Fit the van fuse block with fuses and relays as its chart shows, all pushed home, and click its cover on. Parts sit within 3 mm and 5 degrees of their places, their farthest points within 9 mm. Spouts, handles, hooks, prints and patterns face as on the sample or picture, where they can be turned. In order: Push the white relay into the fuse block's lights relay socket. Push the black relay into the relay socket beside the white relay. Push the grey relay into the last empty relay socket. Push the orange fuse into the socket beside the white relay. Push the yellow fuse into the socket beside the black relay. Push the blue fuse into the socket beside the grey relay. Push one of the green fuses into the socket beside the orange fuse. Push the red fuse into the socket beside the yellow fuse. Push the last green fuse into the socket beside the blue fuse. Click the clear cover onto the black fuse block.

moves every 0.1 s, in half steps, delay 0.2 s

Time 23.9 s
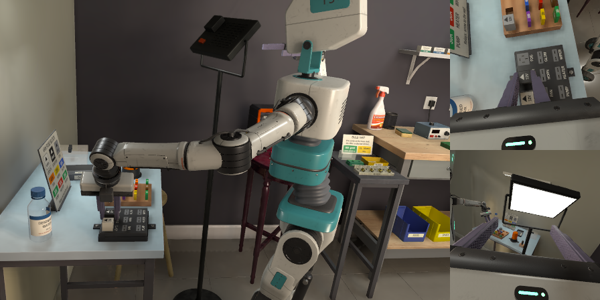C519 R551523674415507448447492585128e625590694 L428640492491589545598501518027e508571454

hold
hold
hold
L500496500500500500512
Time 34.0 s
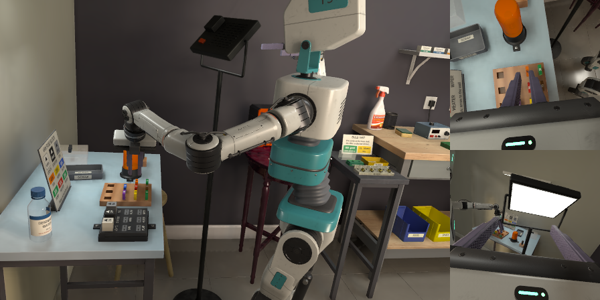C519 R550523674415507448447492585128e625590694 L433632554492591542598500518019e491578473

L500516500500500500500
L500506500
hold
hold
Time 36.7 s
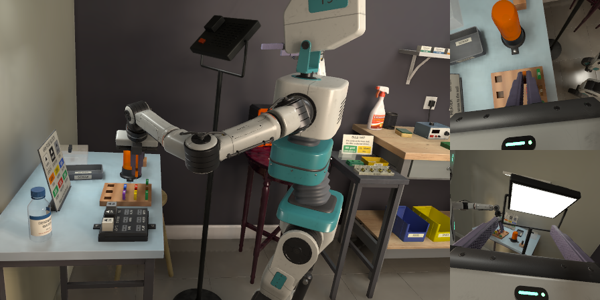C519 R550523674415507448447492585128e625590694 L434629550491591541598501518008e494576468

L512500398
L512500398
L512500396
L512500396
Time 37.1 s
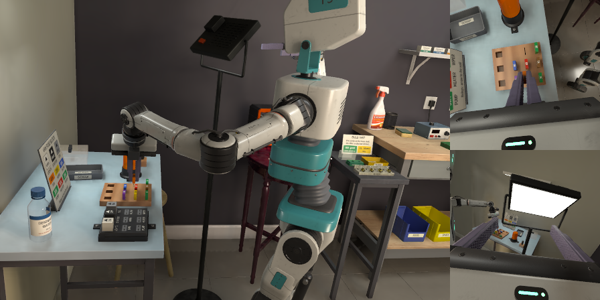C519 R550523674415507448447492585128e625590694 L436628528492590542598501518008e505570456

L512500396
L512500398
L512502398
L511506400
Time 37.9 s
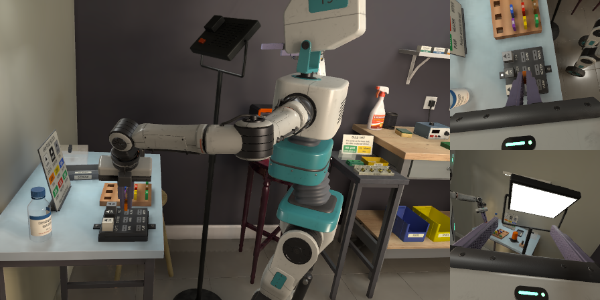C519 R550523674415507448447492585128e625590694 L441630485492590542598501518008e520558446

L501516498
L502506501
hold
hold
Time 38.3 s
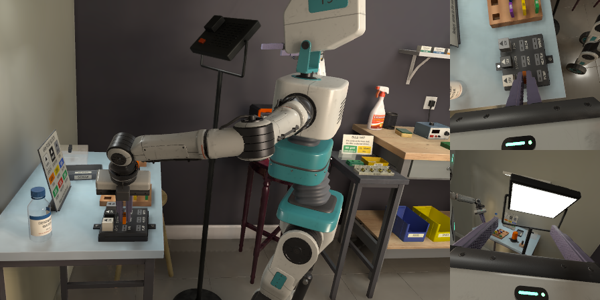C519 R550523674415507448447492585128e625590694 L441636483492591542598500518008e519558446

L499504502
L499510502
L499514502
L499516502
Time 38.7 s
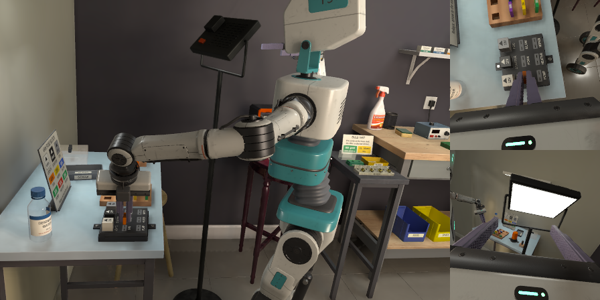C519 R550523674415507448447492585128e625590694 L441636483492591542598500518008e519558446

L500520500
L500524500
L500526500
L500530500
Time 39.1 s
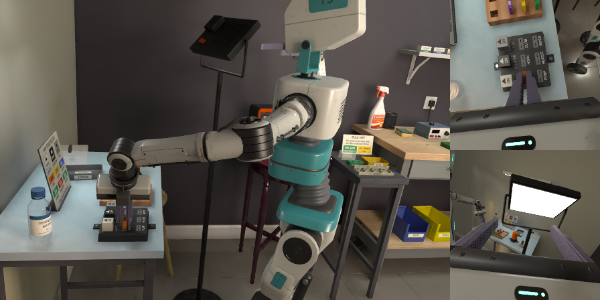C519 R550523674415507448447492585128e625590694 L441640483492590542598501518008e518559446

L500534500
L500544500
L500546500
L500542500
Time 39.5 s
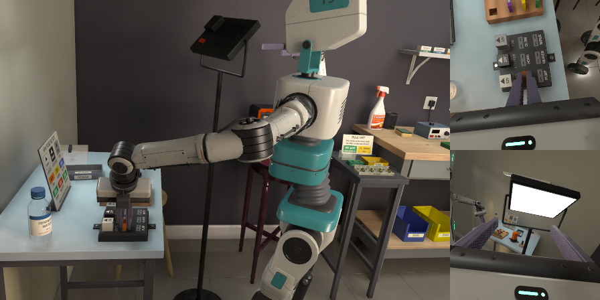C519 R551523674415507448447492585128e625590694 L441641483491590542598501518008e518560447

L500522500
L500502500
L500496500
hold
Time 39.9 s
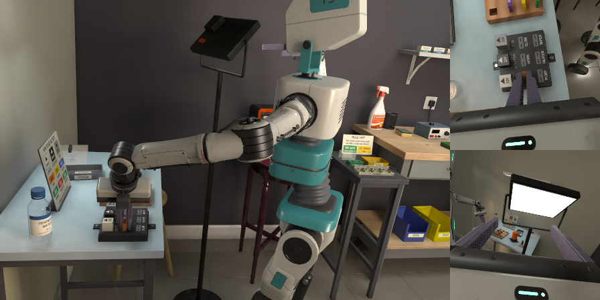C519 R550523674415507448447492585128e625590694 L441641483492590542598501518008e518560447

hold
hold
L500496500500500500512
hold
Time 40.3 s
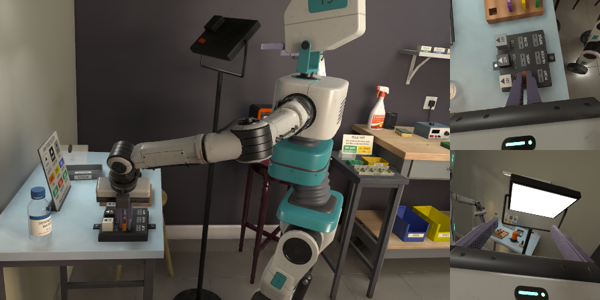C519 R550523674415507448447492585128e625589694 L441641483492591542598500518008e518560446

hold
hold
hold
hold
L500500500
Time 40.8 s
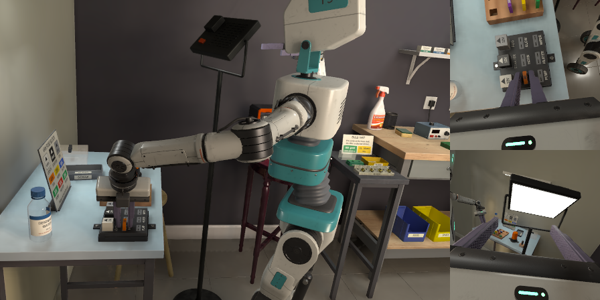C519 R550523674415507448447492585128e625589694 L441640483492591542598500518020e518559446

L500488500
L501472503
L499452517
L497442538
L494460569
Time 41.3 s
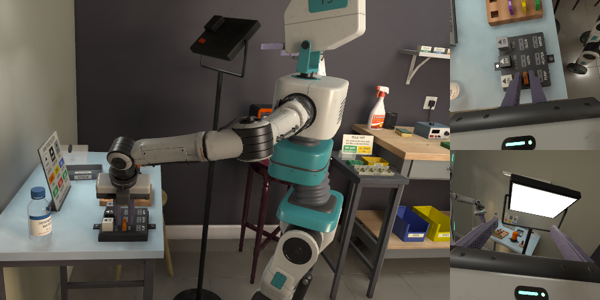C519 R550523674415507448447492585128e625590694 L441636483492591541598500518020e519558446

L493486597
L491500610
L491500610500500500500
L491500610e452534531
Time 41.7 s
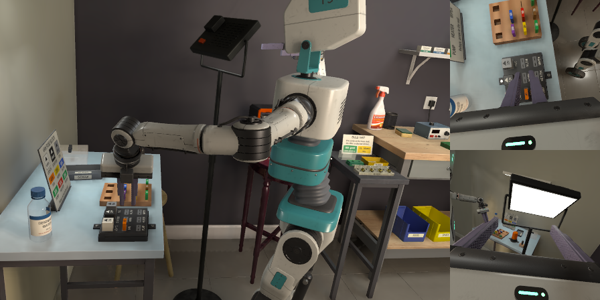C519 R550523674415507448447492585128e625590694 L440629500492591541598500518020e515562448

L490502607500500500500
L490510598
L495522583500500500500
L496528550
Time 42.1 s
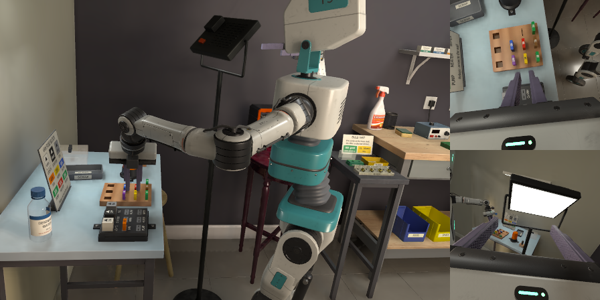C519 R550523674415507448447492585128e625589694 L438629524492591541598500518020e504570456

L498528519
L499518502
hold
hold
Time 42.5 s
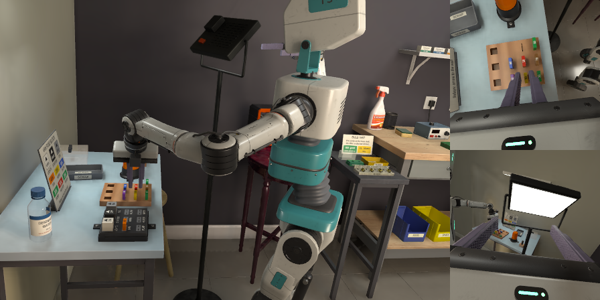C519 R550523674415507448447492585128e625590694 L437635533492591541598500518020e501574459

hold
L503514499
L503528499
L501532498
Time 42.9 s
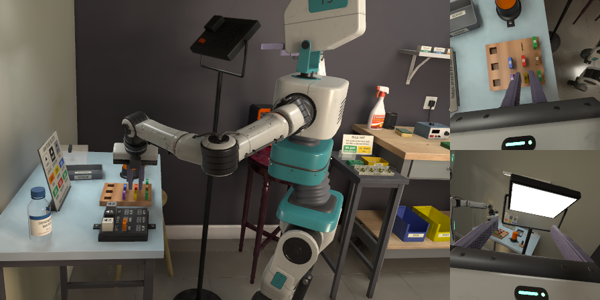C519 R550523674415507448447492585128e625590694 L437636533492591541598500518020e502574459

L500526500
L500518500
L500510500
hold
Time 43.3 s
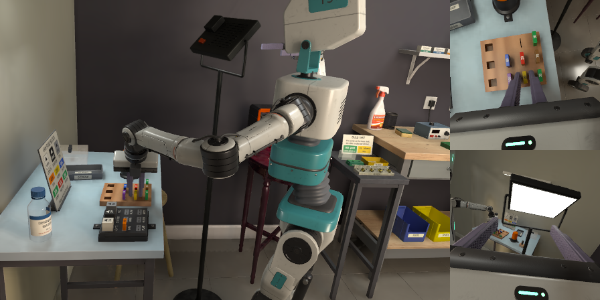C519 R550523674415507448447492585128e625590694 L437642533492591541598500518020e502575459

L500502500
L500500500500500500480
hold
hold
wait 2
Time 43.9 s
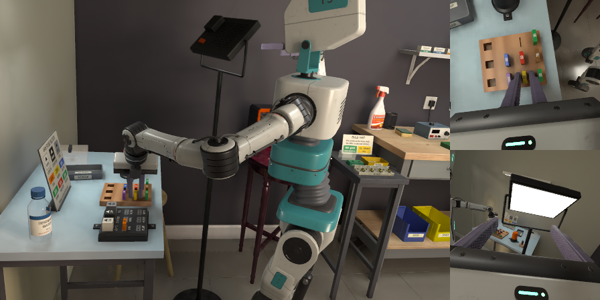C519 R550523674415507448447492585128e625590694 L437642533492591541598500518020e502576459

hold
hold
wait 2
L500490500
L500476500
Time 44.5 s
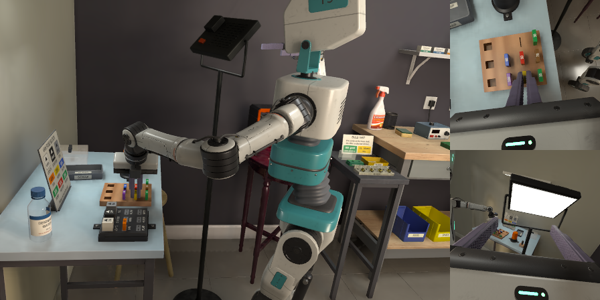C519 R550523674415507448447492585128e625590694 L437642533492591541598500518008e502576459

L500454500
L501438494
L502444461
L503462427
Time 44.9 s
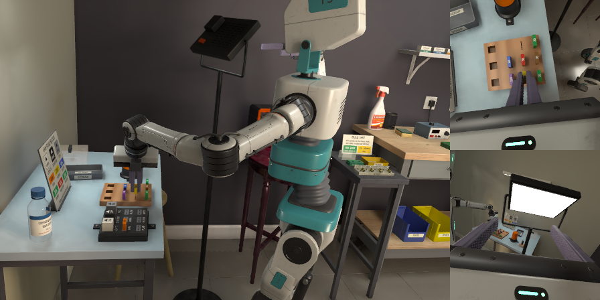C519 R550523674415507448447492585128e625590694 L437633532492591541598501518008e502573459

L505480408
L506496400
L505500398
L505504399
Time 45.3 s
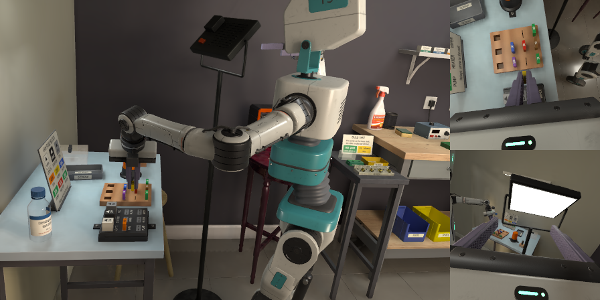C519 R550523674415507448447492585128e625590694 L438628514492591541598500518008e510566451

L504518415498500499500
L504534436
L502538466
L500532489
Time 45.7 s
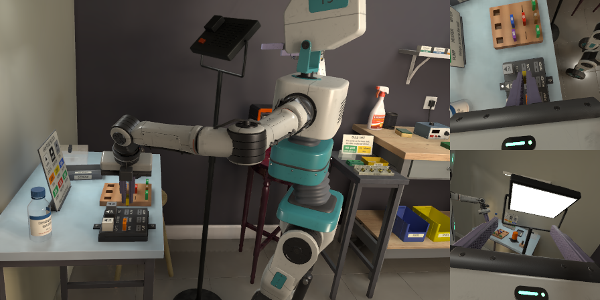C519 R550523674415507448447492585128e625590694 L439632495493591541598500518008e516561448

L500518500
hold
hold
hold
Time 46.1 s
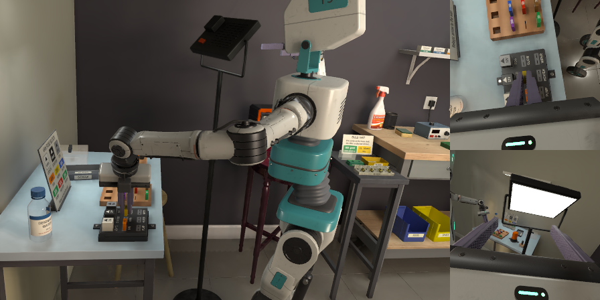C519 R550523674415507448447492585128e625590694 L439636494493591540598500518008e516562448

L499504502
L497508501
L498514499
L500518500
L502520501
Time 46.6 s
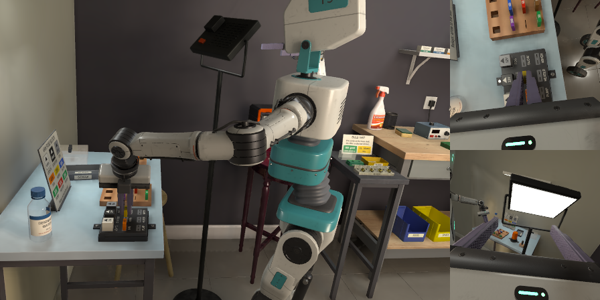C519 R550523674415507448447492585128e625590694 L439638494493591540598500518008e515562448

L500524500
L500526500
L500530500
L500534500
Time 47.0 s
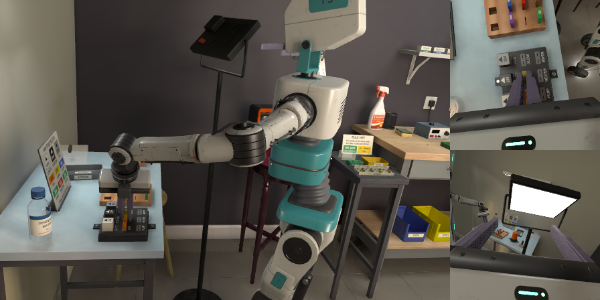C519 R550523674415507448447492585128e625590694 L439641494492591541598500518008e515563448

L500544500
hold
L501542498
L501522498
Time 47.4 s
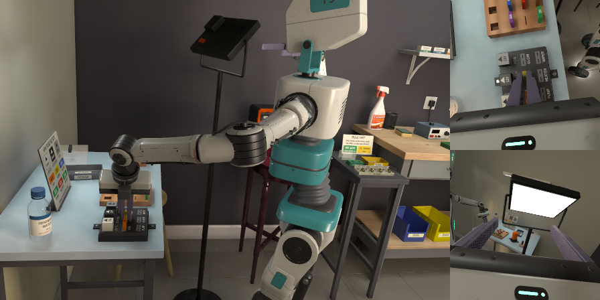C519 R551523674415507448447492585128e625590694 L439641494492591541598501518008e515564449

L500502500
L500496500
hold
hold
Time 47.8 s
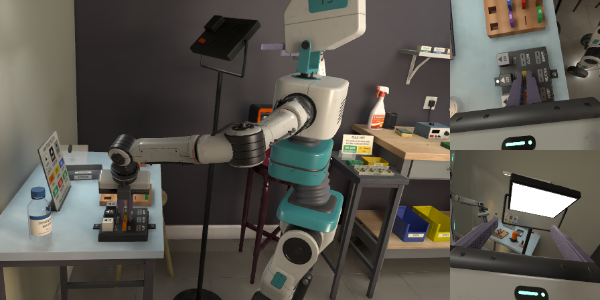C519 R550523674415507448447492585128e625590694 L439641494493591541598500518008e515563448

hold
L500500500
hold
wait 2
L500500500500500500512
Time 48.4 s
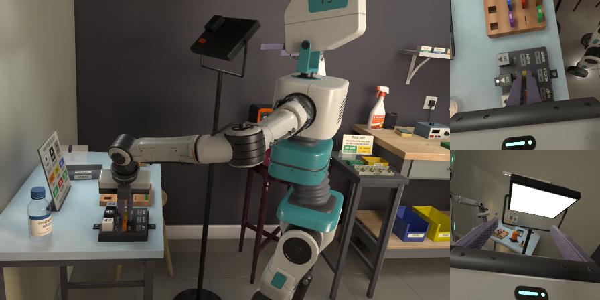C519 R550523674415507448447492585128e625589694 L439641494493591540598500518008e515563448

hold
hold
hold
hold
L500488500
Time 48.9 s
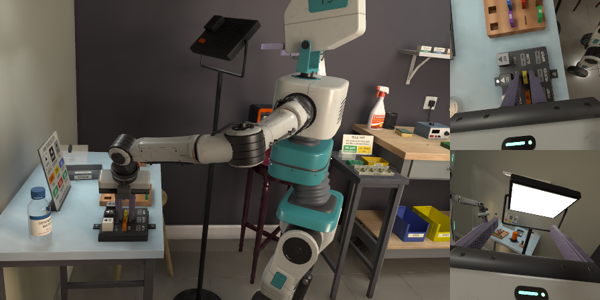C519 R550523674415507448447492585128e625590694 L439641494492591540598500518020e515563448

L502472501
L497452512
L492440529
L484456561
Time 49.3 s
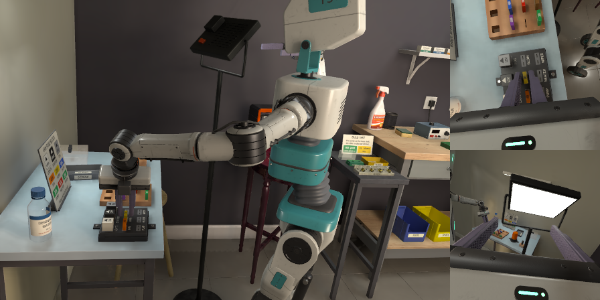C519 R550523674415507448447492585128e625590694 L439635495492591540598500518020e515562448

L476482590502500501500
L472498605
L471500607
L471500607
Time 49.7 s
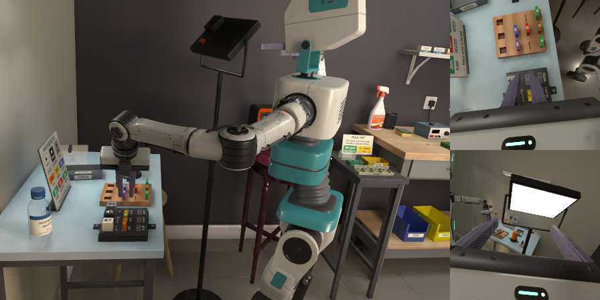C519 R550523674415507448447492585128e625590694 L434629512492591541598500518020e508569453

L472500605
L473510597502500501500
L477520584
L486526553
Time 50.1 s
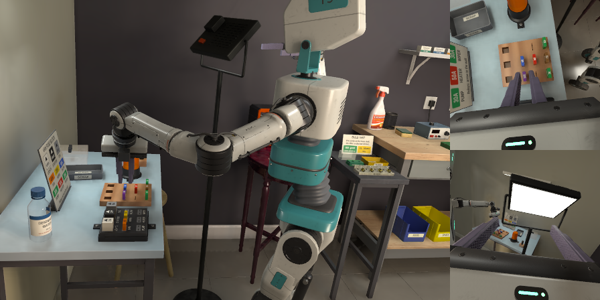C519 R550523674415507448447492585128e625590694 L428630535492591541598500518020e496577466

L495528522
L498520504
L500508500
hold
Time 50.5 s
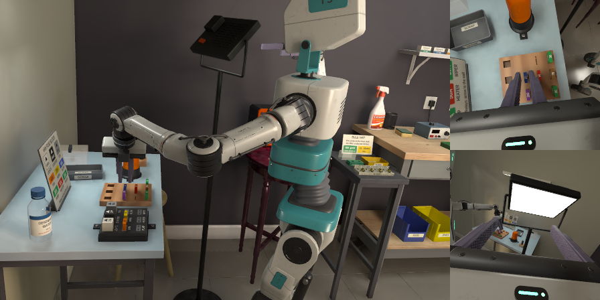C519 R550523674415507448447492585128e625590694 L426635542492591541598500518020e493580471

hold
L500514500
L500528500
L500532500
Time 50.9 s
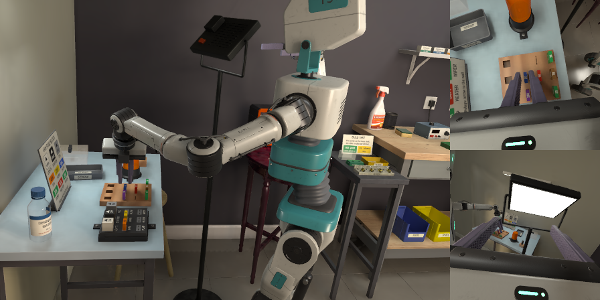C519 R550523674415507448447492585128e625590694 L426636542492591542598501518020e493580471

L500526500
L500518500
L500510500
L500504500
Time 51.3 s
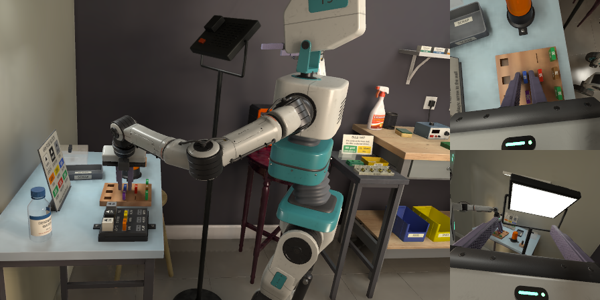C519 R550523674415507448447492585128e625590694 L426642542492591542598500518020e493582471

hold
L500500500500500500480
hold
hold
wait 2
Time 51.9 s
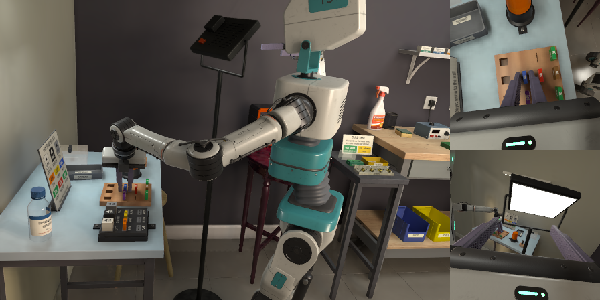C519 R550523674415507448447492585128e625590694 L426642542492591542598500518012e493583471

hold
L500498500
L500488500
L500476500
L500454500
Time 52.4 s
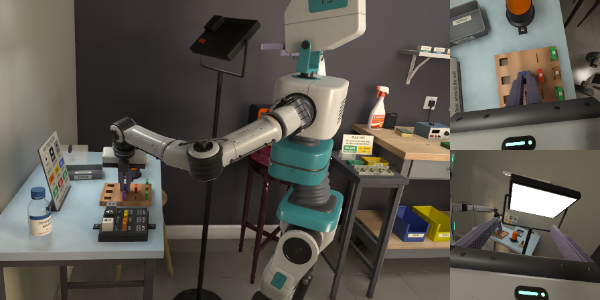C519 R550523674415507448447492585128e625590694 L426641542492591542598501518008e493582471

L502440494
L511444464501500498500
L521462433
L526480411
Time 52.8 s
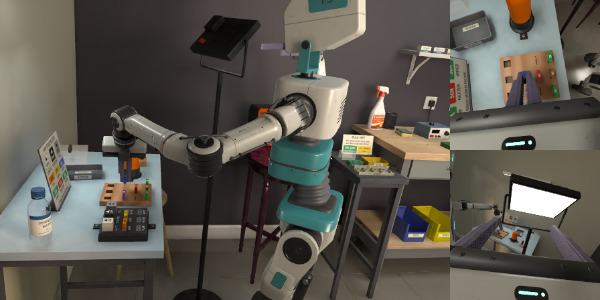C519 R550523674415507448447492585128e625590694 L427630539492591541598500518008e494578469

L529494404
L530500402
L528504405
L524520419
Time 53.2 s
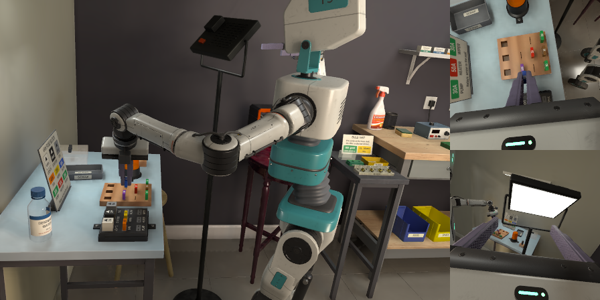C519 R550523674415507448447492585128e625590694 L433628519492590542598500518008e505571456

L517534440
L510538467
L503530488
L500518500
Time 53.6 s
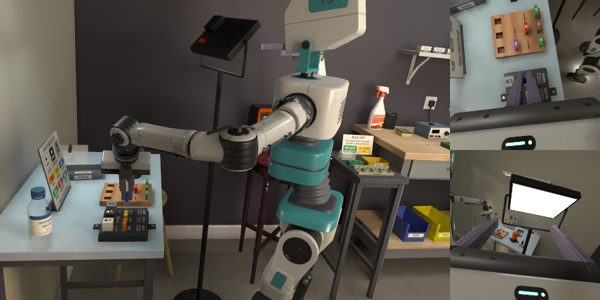C519 R550523674415507448447492585128e625590694 L437634506492590542598500518008e512566450

hold
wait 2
L500502500
L500508500
L500514500
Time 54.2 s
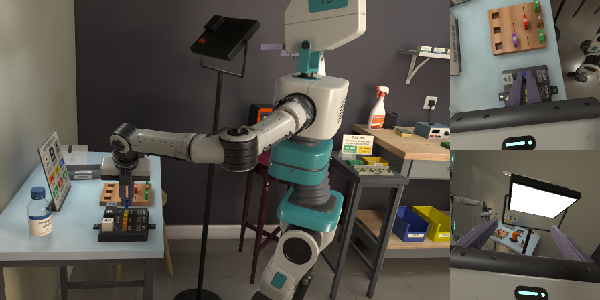C519 R550523674415507448447492585128e625590694 L437636506492590542598500518008e512567450

L500518500
L500520500
L500524500
L500528500
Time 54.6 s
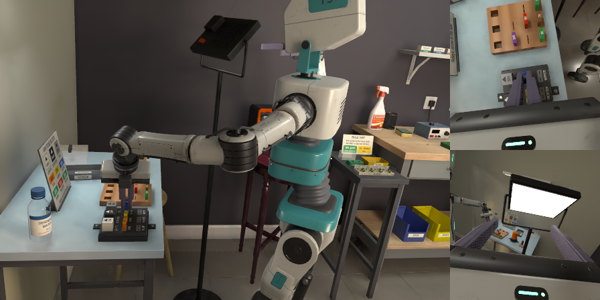C519 R550523674415507448447492585128e625590694 L437639506492590542598500518008e512568451

L500532500
L500534500
L502542501
L502544501
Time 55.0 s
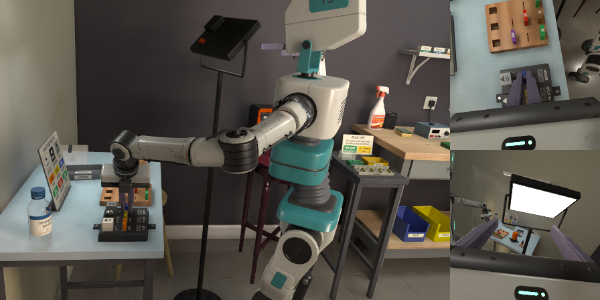C519 R551523674415507448447492585128e625590694 L437641506492590542598500518008e511568451

L502540501
L502520501
L502500501
L502496501
